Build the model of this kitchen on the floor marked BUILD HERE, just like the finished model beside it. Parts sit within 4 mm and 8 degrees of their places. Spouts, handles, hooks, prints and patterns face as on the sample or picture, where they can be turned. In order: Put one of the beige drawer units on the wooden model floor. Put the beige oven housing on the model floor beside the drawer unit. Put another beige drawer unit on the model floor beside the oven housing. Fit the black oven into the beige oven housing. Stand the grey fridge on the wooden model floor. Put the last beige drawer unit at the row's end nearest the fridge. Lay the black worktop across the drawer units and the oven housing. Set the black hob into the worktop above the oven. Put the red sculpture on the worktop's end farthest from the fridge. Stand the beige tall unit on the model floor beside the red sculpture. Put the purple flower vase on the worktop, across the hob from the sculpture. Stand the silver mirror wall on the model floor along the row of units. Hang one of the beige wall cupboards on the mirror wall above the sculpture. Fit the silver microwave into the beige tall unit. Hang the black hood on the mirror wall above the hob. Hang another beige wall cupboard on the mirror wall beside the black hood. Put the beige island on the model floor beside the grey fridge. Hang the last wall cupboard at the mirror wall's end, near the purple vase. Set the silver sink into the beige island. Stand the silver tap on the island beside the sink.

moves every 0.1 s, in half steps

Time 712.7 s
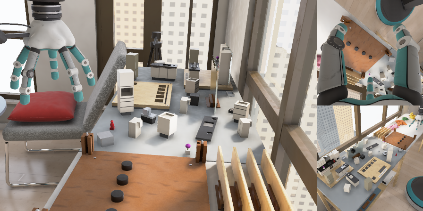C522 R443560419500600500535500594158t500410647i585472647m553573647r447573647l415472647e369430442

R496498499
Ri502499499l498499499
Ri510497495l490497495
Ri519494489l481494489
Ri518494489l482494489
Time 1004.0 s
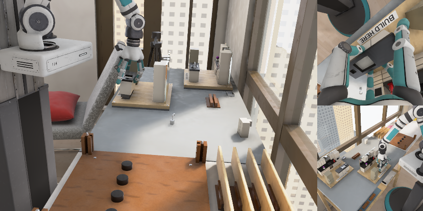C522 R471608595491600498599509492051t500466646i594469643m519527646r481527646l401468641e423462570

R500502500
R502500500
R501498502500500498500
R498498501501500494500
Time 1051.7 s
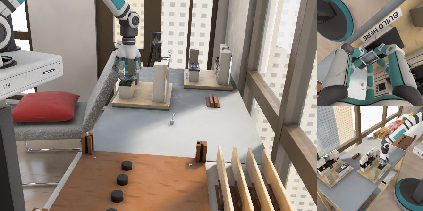C522 R469605592498600498600502492040t500472645i529491646m517523646r484523646l469491647e416479533

hold
Rl500500499
Rl501500500
Rl501500500
R499496498
R499494498i500501500
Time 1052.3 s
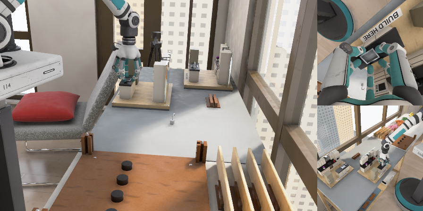C522 R469605592497600498600502492046t500469645i532489646m518525646r482525646l468490647e416479533

R499494498t500499500m501501500r499501500
R498492500t500498501i499500500r498502500
Ri500499500m501502500l500499500
Rt500498501
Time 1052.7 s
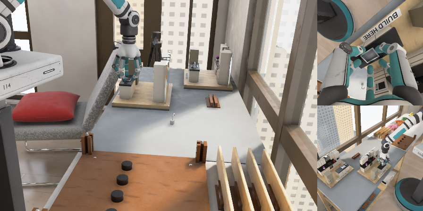C522 R469604592498600498600502492049t500468646i532490646m519526646r481527646l468490646e416479533

R499498498
hold
hold
R499494498
R499490498
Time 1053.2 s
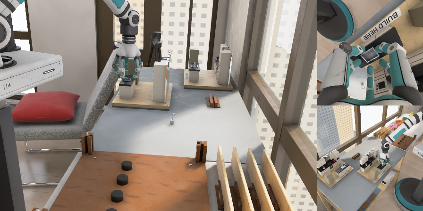C522 R469603592498600498600502492051t500467646i532489646m519527646r480527646l468490647e416479533

R498490500
R498490500
hold
hold
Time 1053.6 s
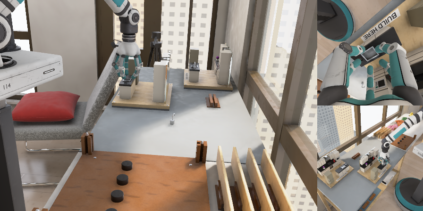C522 R469602592498600498600502492051t500467646i532489646m519527646r480527646l468490647e415478532

hold
hold
hold
R499500498
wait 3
Rt500497501i504499502m502503501r498502501l496499502
Rt500483505i518494504m510513505r490513505l483495504
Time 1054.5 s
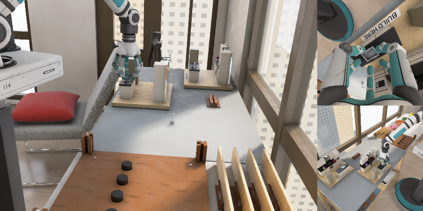C522 R469602592497600498600502492052t500466647i533489647m520527646r480528646l467489647e416478533

Rt500465505i546485502m519526505r479529505l454485502
Rt500454501i564480490m528538501r472539500l436479490
Rt500461496i557482484m523531497r477532496l442481484
Rt500476495m517523495r484522495
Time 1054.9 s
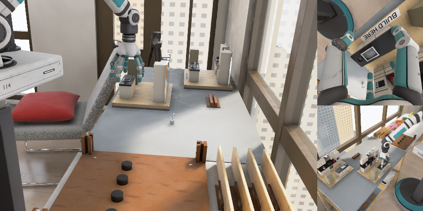C522 R469602592497600498600502492138t500421650i590471644m545561650r455562650l410471644e415478533

Rt500487496i517494489l483494490
Ri510497492l489496491
Ri508497494l492497493
Rt500501500
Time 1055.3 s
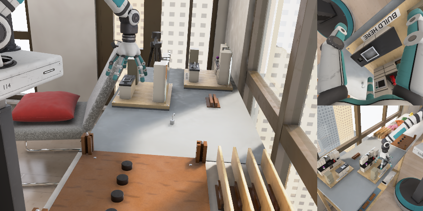C522 R469602592497600498600502492158t500409646i609465632m553572647r447573647l391464633e415478533

R498498493500498500500t500508500i504499497m498498500r502497500
R497496487500492500500t500511500i501500499m496495500r504494500
R498494475500480500500t500512500m494492500r506492500
R499492461502466500500t500510500m494491500r506492500
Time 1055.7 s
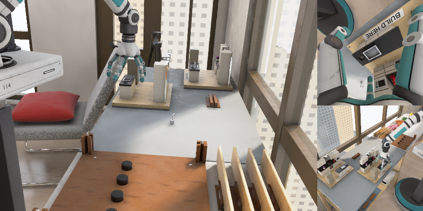C522 R469602589498600497600502500149t500419647i612464630m549567647r451568647l390464632e415477531

R500490449502456500500t500507500m494491499r506492499
R501490438502448500500t500505500m494492500r506492500
R503488437502444500500t500504500m494492500r506492500
R505488437502442500500t500505500m494491500r506492500
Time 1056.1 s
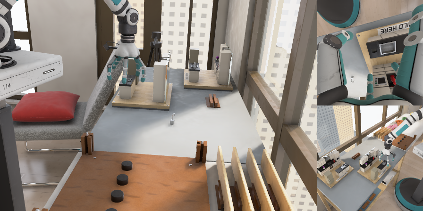C522 R469600577498600498593502537127t500428647i613464629m542557647r458558647l390464632e414471524

R509490440500442500500t500506500m493491500r506491500
R512490441500442500500t500507500m494491500r506491500
R514490444502442500500t500508500m493491500r506491500
R515490446502442500500t500508500m493491500r507491500
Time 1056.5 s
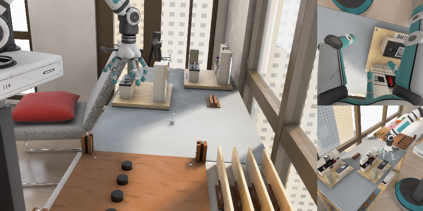C522 R472598564498600499568502573105t500435647i613464629m534547647r465548647l390464632e413468517

R519492449500442500500t500508500m493491500r507491500
R522496452500442500500t500508500m493490500r507491500
R524500452500442500500t500508500m493490500r507490500
R526502453500442500500t500509500m493490500r507490500
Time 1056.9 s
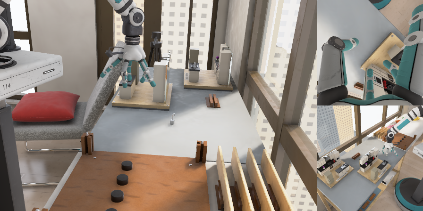C522 R477598554499600499531501595081t500445647i613464629m526536647r473538647l390464632e414467513

R529506456500442500500t500510500m493490500r507490500
R532510461500442500500t500511500m493490500r507490500
R534514461500442500500t500511500m493490500r507490500
R536516462500442498500t500511500r508490500
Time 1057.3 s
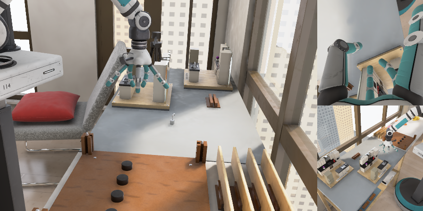C522 R484600545499600499487501599054t500458647i613464629m518525647r481526647l390464631e419468510

R540516464502442499500t500511499m496495499r504495499
R541518467502442500500t500512499m497496499r503495499
R545518470500442500500t500512500
R546518472500442498500t500501499m498498499r502497499
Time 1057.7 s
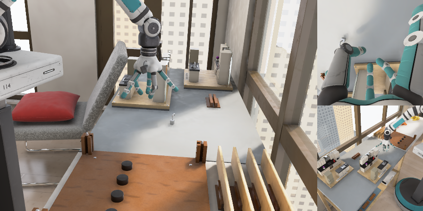C522 R494604538499600499446500584035t500472646i613464629m514519646r485520647l390464631e425473508

R549516475500442498500t500503498i497501503m496495498r504495498l499500500
R551516476500442498500t500501500i500499500m500500501r501500500l498500498
R555518477500442498500i500500499m501501501
R557518479500442498500
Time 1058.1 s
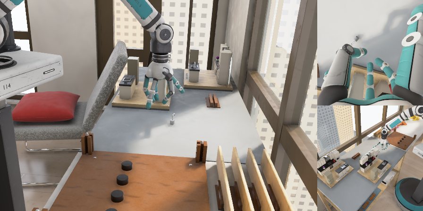C522 R506609532500600500416500554030t500474646i613463629m513518646r487518646l389464630e433479507

R556516483500446498500t500499500m501500500r499500500
R551516486500452498500t500504498i501500499m497496498r502497498l501500501
R537516491500464498500t500501500i503499497m500501500r499501500l499500499
R520518495500480500500t500501500m499499499r501500500
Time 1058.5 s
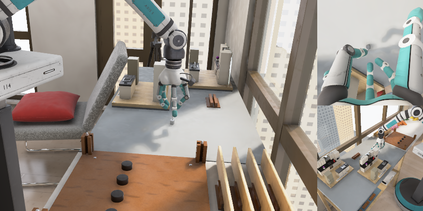C522 R517613529500600500402500521027t500476645i609465633m512517646r488517645l388464630e440486506

R505514497500492500500t500503499i502499498m498498499r502498499l502501502
Rt500508496i498500501m496494496r505494497l506502505
R496498499500500498500t500509496i495501504m495493497r505493497
Ri494502505m497495497l506502505
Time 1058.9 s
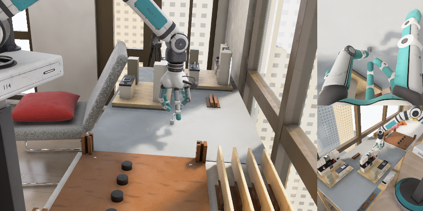C522 R518615529500600500401500517017t500482643i605465636m509513643r491513644l392465633e442488506

Rt500495504i503499497m504506503r496506503l495498496
Ri506498495
Rt500493504i506498495
R498496500i506499495
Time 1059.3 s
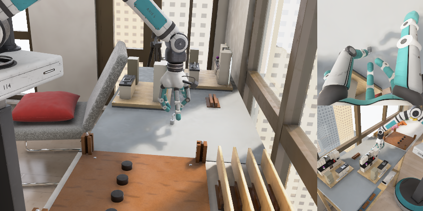C522 R518615529500600500401500517028t500478646i606465636m513518646r488518646l387464630e442488506

hold
Ri504499497
Rr499500500
Ri504498497
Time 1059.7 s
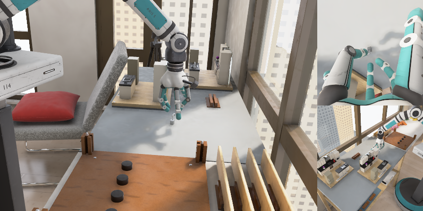C522 R518615529500600500401500517030t500477647i609465633m513519646r487519646l387463629e442488506

Ri504498496
Ri503499497
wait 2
R498504500i503499497
R498514500
R496526499
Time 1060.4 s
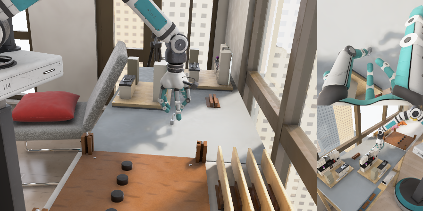C522 R518616529500600500401500517030t500477647i611464631m513519646r486519646l387463629e442489507

R496534499
R498538500
R498538500t500502500i501500499m500499500r501499500
R496530499t500505500m498497500r503496500
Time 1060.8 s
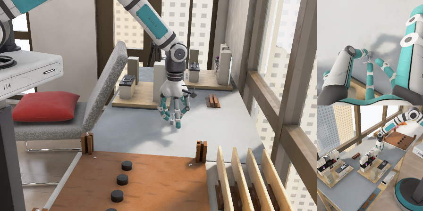C522 R518625529500600500401500517030t500477647i612464630m513519646r486519646l387463629e445494508

R496518499t500503498m499498499r501498499l501500501
R498506500t500501500m500500501r501500500l501500500
Rt500501500m499498500r501499500
Rt500502500m499499500r501499500
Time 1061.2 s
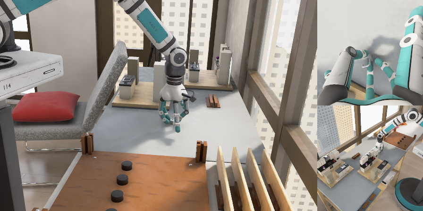C522 R518628529500600500401500517026t500480646i611464631m513517647r488517646l390464631e446495508

Rt500500501m499499500r500500501l498499498
Rt500503500m498497500r502497500l496499496
Rt500504500m498497500r502496500
Rt500505500m497496500r503496500
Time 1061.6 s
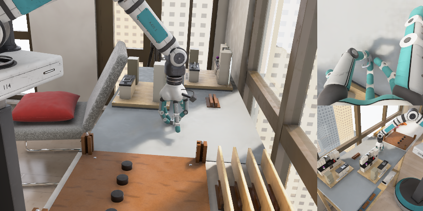C522 R518628529500600500401500517018t500484646i611464631m510514647r490514647l391465632e446495508

Rt500502500m498498500
Rt500503499i501499499m498497499r502497499l498499498
Rt500501500i502499498m499499500r501499500l496499496
Rt500501499m499499499r501499499
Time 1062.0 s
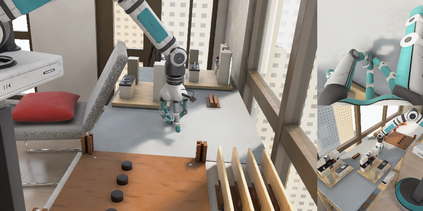C522 R518628529500600500401500517013t500486646i611464631m509512647r491512647l391465633e446495508

Rt500503499i500501500m499498499r502498499l498499498
Ri498501502l500499500
R498496500i497501503l501500501
R498488500i497500502r501498499
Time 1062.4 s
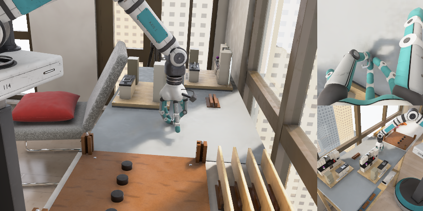C522 R518627529500600500401500517012t500487646i609465633m509512646r492512646l392464633e446495508

R498478500m498498499l501501501
R497474497i499500501
R497476497i497501502l501501501
R498486500
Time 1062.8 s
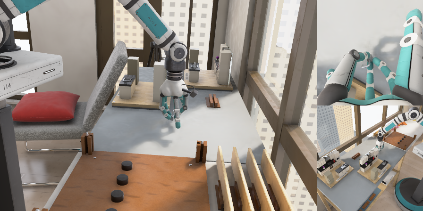C522 R518623529500600500401500517012t500487646i606465635m508512646r492511646l393465634e444492507

R498494500
Rt500503498i497501502r502497498l501500501
Ri497501502
R496496499500498500500
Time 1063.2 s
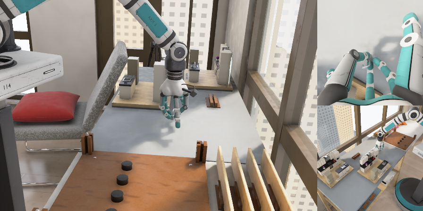C522 R518623529500600500401500517012t500487646i602466638m508512646r492511646l393466635e444492507

R488494499i497501502m499497499l501500501
R475490500502498500500r502498499
R454482503502494500500
R433474506503490503500m498498499
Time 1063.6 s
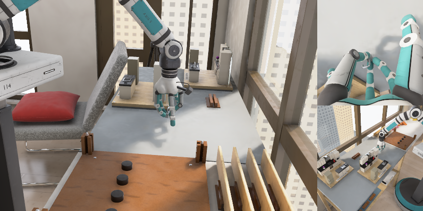C522 R511620530500600501401500513012t500487646i600467639m509511646r492511646l394466636e442488507

R417466510503488503500t500504498i499501501l501500501
R409462517505486503500i498501501m498498498r502497498
R406460528505484503500
R408460537505484505500
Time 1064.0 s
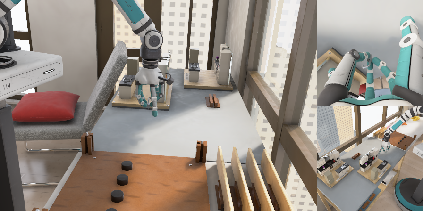C522 R492612535497600504400497502011t500487646i598468640m508512646r492511646l396466637e430476507

R414460549507482506500
R422462559507482506500
R432464568507482504500
R442466578507482504500
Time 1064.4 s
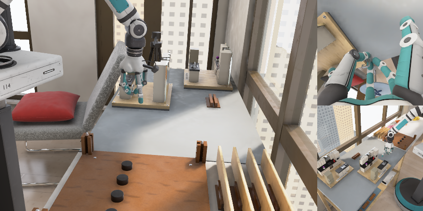C522 R476605549494599509401495489011t500487646i598468640m508512646r492511646l396466637e419469510

R452468587507484504500
R463472592507484504500
R474476590507484504500
R481478584505486503500
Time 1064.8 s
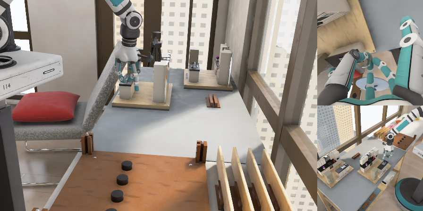C522 R469599569490599512403493476011t500487646i598468640m508512646r492511646l396466637e414468516

R490482574506490501500
R493488560506492501500
R495500536
R498508516502498500500
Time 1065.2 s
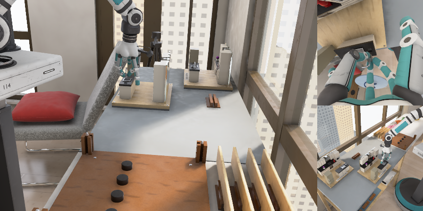C522 R468598581489598514404493471011t500487646i598468640m508512646r492511646l396466637e415470521

R499508504
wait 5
R498498500
hold
hold
hold
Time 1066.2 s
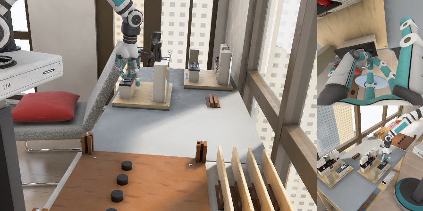C522 R468599581488598514405493471011t500487646i598468640m508512646r492511646l396466637e415471522

R499508498502498499500
R498518500
R498520500
R498514500
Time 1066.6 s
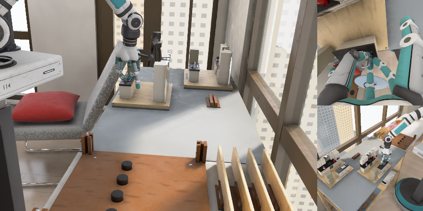C522 R468602581489598515405494470011t500487646i598468640m508512646r492511646l396466637e417472523

R499508498
R499504498
R499502498
R499500496
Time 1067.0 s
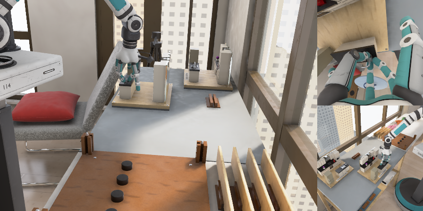C522 R468604581489598515405494470011t500487646i598468640m508512646r492511646l396466637e417473523

R499500496497500497500
R499498498493500494500
R498498501488500489500
R495500503485502486500
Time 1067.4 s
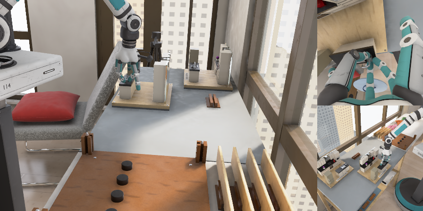C522 R468604581493599510405496471011t500487646i598468640m508512646r492511646l396466637e416473524

R493502504485502486500
R493504502486500488500
R496504501492500492500
R498502500
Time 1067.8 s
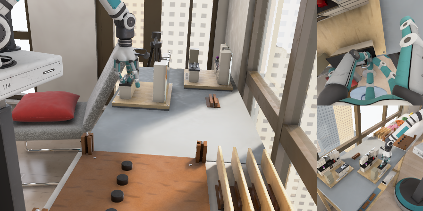C522 R468605582501600500404502471011t500487646i598468640m508512646r492511646l396466637e414473527

R498500500
hold
hold
hold
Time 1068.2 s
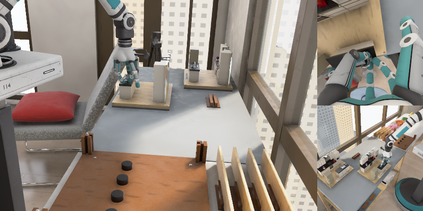C522 R468605582502600500404502472011t500487646i598468640m508512646r492511646l396466637e414474527

Rt500502499m499499499r501499499
Rt500499500m500499500r500499500
Rm500501500r500501500
Rt500499500m501501500r499501500
Rt500499500
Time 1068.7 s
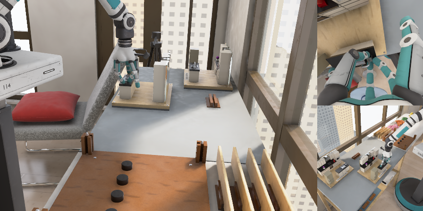C522 R468605582502600500404502472013t500485646i598468640m509512646r491512646l396466637e414474527

Rt500499500m501502500r499501500
Rt500495500i501500499m503504500r497504500
Rt500494500i508498495r497505500l495499496
Ri509497494r497504500
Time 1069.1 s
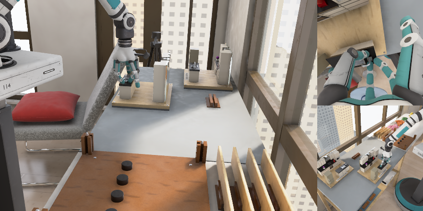C522 R468605582502600500404502472021t500481646i599468639m511515646r489515646l396466637e414474527

Ri509497494m502502501l493498494
Ri508497493l496499496
Ri506498495l496499496
R499496498i505498496l496499496
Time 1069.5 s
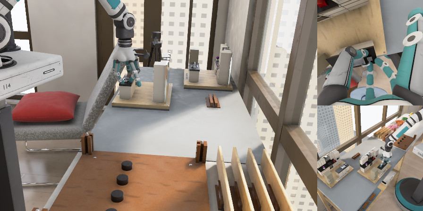C522 R468605582502600500404502472026t500479646i610464632m512517646r488517646l392465633e414474527

R499492498l498499498
R499492498
R499494498l498499498
R498496500
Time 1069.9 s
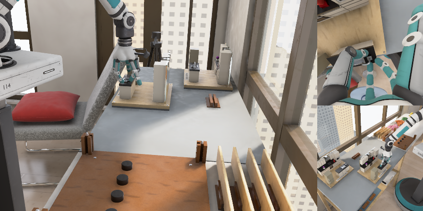C522 R468604582502600500404502472026t500479646i613463629m512517647r488517646l392465634e413473527

Rl496499496
hold
R499498498
Rl495498496
hold
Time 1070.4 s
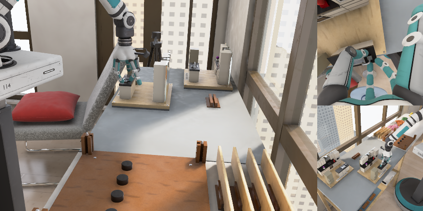C522 R468604582502600500404502472026t500479646i613463629m512517647r488517646l390464632e413473527

R499496498l496499496
R499488498l498499498
R498474500
R500454500500508500500
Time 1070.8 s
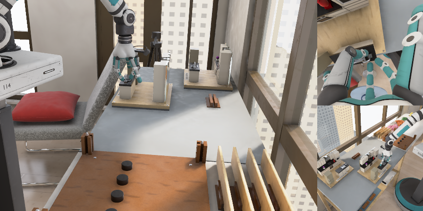C522 R468600582502600500404502472026t500479646i613463629m512517647r488517646l387463629e412472526

R501436502500520500500t500498500m501502500r499502500
R507426506500536500500t500494500m504505500r497505500
R510426511500548500500t500491500m505508500r495507500
R512430511502554500500t500489500m507509500r493509500
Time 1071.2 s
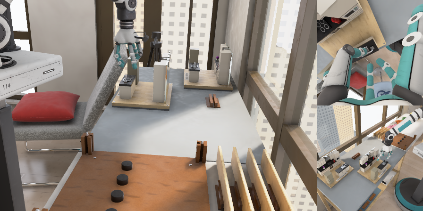C522 R470585584502600500400502501038t500472646i613463629m516522646r484522646l387463629e409468522

R514432512502556500500t500489500m507510500r493510500
R514432512502556500500t500488500m507510500r492510500
R512434511500554500500t500488500m507510500r493510500
R512436509500554500500t500488500m507510500r493510500
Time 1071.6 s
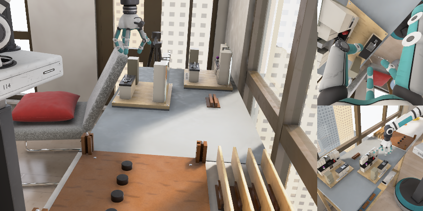C522 R473571586502600500409502542066t500458646i613463629m524533646r476533646l387463629e406466520

R512438511502556500500
R512448511502556500500
R512458511502556500500
R512472511502556500500
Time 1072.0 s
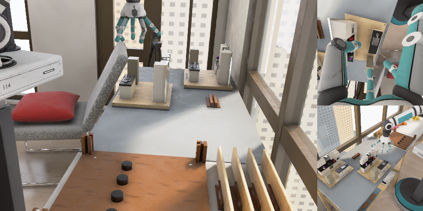C522 R476560589502600501435500576079t500452646i613463629m528539647r472538646l387463629e406465519

R512482511502554500500
R512496509502554500500
R512508509502556500500
R512518511502556500500
